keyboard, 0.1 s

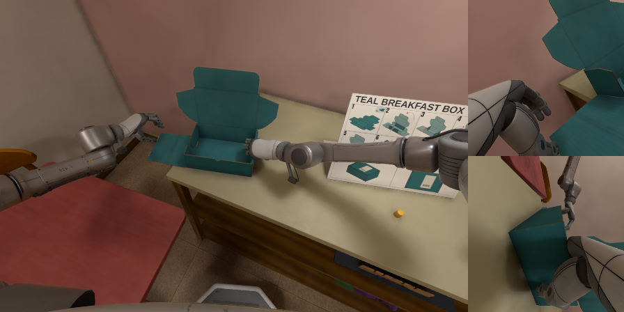R 82 630 514, -10 73 68, -98 -18 6, 4, tips 17 42 132, 25 62 135, 6 63 135, -12 65 131. L -314 619 599, 37 86 35, -39 49 -78, 46, tips 14 -20 134, 25 -82 135, 7 -82 135, -12 -82 132. Base. Head 4 52. Camera 662, 0 79 61, 100 0 0

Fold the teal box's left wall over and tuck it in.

R> r1 s1 x4 L> r1 s1 x1
